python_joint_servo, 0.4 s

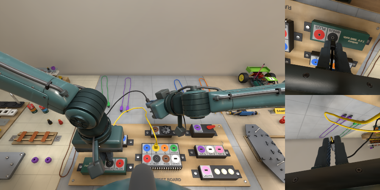R joints 89 40 -108 123 31 -47 71, 472 -32 911, 60 47 -65, -62 79 0, 10. L joints 114 30 -123 134 91 -61 99, 289 103 886, 0 0 -100, 0 100 0, 10. Torso joints 361. Base. Head 0 43. Camera 112 0 1294, 73 0 -68, 0 -100 0
right.servo_j([1.557, 0.703, -1.882, 2.146, 0.541, -0.828, 1.240])
right.gripper.move(0.010)
left.servo_j([1.982, 0.518, -2.144, 2.347, 1.591, -1.066, 1.721])
left.gripper.move(0.010)
torso.move(0.361)
base.move(0.000, 0.000, 0.000)
head.move(0.000, 0.752)

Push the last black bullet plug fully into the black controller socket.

right.servo_j([1.557, 0.702, -1.882, 2.144, 0.542, -0.826, 1.239])
right.gripper.move(0.000)
left.servo_j([1.928, 0.500, -2.180, 2.330, 1.513, -1.041, 1.750])
left.gripper.move(0.000)
